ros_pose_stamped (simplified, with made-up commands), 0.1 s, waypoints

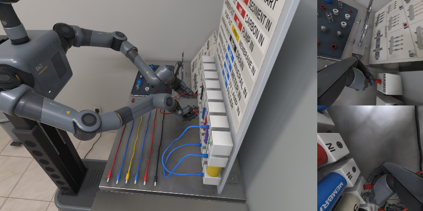R 752 92 77, 84 52 -14, -15 -2 -99, 30, tips 17 24 124, 26 70 125, 6 70 125, -15 70 122. L 732 238 84, 82 -26 -50, 17 -74 65, 0, tips 12 -47 122, 23 -45 122, 6 -56 126, -13 -47 121. Base. Camera 664 -666 791, -10 74 -67, 99 11 -3
right_pose: {position: {x: 0.7518, y: 0.0917, z: 0.0765}, orientation: {x: -0.648, y: 0.387, z: -0.303, w: 0.582}}
right_gripper: {position: 0.0296}
right_thumb: {thumb_x: 0.0171, thumb_y: 0.0239, thumb_z: 0.1237}
right_index: {index_x: 0.0256, index_y: 0.0701, index_z: 0.1250}
right_middle: {middle_x: 0.0056, middle_y: 0.0698, middle_z: 0.1245}
right_ring: {ring_x: -0.0147, ring_y: 0.0704, ring_z: 0.1216}
left_pose: {position: {x: 0.7324, y: 0.2383, z: 0.0837}, orientation: {x: 0.835, y: 0.236, z: 0.415, w: 0.274}}
left_gripper: {position: 0.0000}
left_thumb: {thumb_x: 0.0118, thumb_y: -0.0471, thumb_z: 0.1225}
left_index: {index_x: 0.0233, index_y: -0.0452, index_z: 0.1223}
left_middle: {middle_x: 0.0056, middle_y: -0.0563, middle_z: 0.1265}
left_ring: {ring_x: -0.0126, ring_y: -0.0474, ring_z: 0.1214}
base: {forward: 0.0000, left: 0.0000, turn_left: 0.000}

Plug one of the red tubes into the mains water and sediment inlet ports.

right_pose: {position: {x: 0.7534, y: 0.0918, z: 0.0751}, orientation: {x: -0.651, y: 0.385, z: -0.298, w: 0.583}}
right_gripper: {position: 0.0304}
right_thumb: {thumb_x: 0.0168, thumb_y: 0.0233, thumb_z: 0.1241}
right_index: {index_x: 0.0254, index_y: 0.0700, index_z: 0.1250}
right_middle: {middle_x: 0.0056, middle_y: 0.0696, middle_z: 0.1245}
right_ring: {ring_x: -0.0149, ring_y: 0.0703, ring_z: 0.1208}
left_pose: {position: {x: 0.7368, y: 0.2388, z: 0.0828}, orientation: {x: 0.833, y: 0.234, z: 0.418, w: 0.276}}
left_thumb: {thumb_x: 0.0212, thumb_y: -0.0768, thumb_z: 0.1068}
left_index: {index_x: 0.0227, index_y: -0.0327, index_z: 0.1156}
left_middle: {middle_x: 0.0056, middle_y: -0.0392, middle_z: 0.1191}
left_ring: {ring_x: -0.0127, ring_y: -0.0478, ring_z: 0.1212}
base: {forward: -0.0001, left: 0.0000, turn_left: 0.001}
